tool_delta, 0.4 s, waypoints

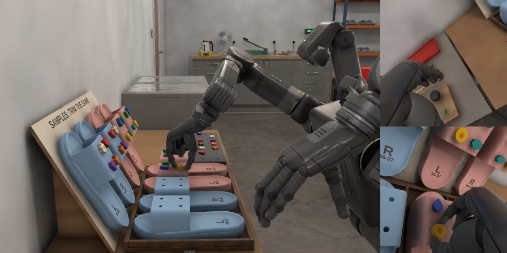R -25 346 980, 0 100 -1, -91 0 41, 14, tips 16 26 124, 15 68 125, 6 43 72, -10 39 62, -22 40 56. L 162 247 493, 0 100 0, 100 0 2, 96, tips 15 12 123, 21 -106 124, 4 -106 125, -13 -107 122, -28 -104 102. Base. Camera 432, 0 24 97, 100 0 0

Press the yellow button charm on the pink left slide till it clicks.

R500499491500500500501t499499500i500500500m501500501r500501502l500500502 L500500500500500500500 B500500500
